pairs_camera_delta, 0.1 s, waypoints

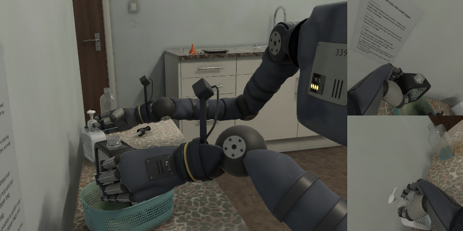R -247 27 995, -80 33 -51, -54 -1 84, 49, tips 15 24 125, 23 61 124, 4 114 124, -13 112 120, -28 103 103. L -92 93 563, -49 23 84, 85 -11 52, 34, tips 15 -21 124, 21 -71 126, 4 -70 125, -13 -70 122, -28 -88 110. Camera 1126, -3 -96 -27

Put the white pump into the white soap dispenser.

R: position x=-1 y=+4 z=+3 rotation rx=-0.1 ry=+0.1 rz=-0.2 grip=-15 thumb thumb_x=+3 thumb_y=+14 thumb_z=-3 index index_x=-2 index_y=-13 index_z=-5 middle middle_x=+0 middle_y=+0 middle_z=+0 ring ring_x=+0 ring_y=+0 ring_z=+0 little little_x=+0 little_y=+0 little_z=+0 | L: position x=+0 y=-1 z=+0 rotation rx=+0.0 ry=-0.6 rz=-0.1 grip=-14 thumb thumb_x=+2 thumb_y=-35 thumb_z=-12 index index_x=-1 index_y=+19 index_z=-5 middle middle_x=+0 middle_y=+10 middle_z=-3 ring ring_x=+0 ring_y=+6 ring_z=-1 little little_x=+0 little_y=-1 little_z=+0
